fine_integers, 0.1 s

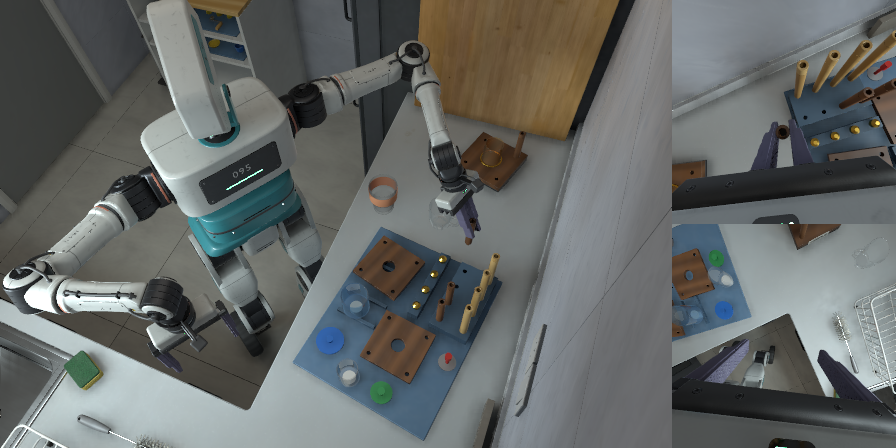R 429 -272 1095, 0 0 -100, 0 -100 0, 128. L 469 471 917, 41 11 -90, 27 -96 0, 19. Base. Camera 981 -167 2198, -49 23 -84, 55 83 -10
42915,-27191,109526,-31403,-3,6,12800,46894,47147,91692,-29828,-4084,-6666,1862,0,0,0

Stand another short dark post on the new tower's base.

42913,-27202,109522,-31412,-1,0,12800,43433,51280,91795,-29269,-5826,-6427,0,1,3,2
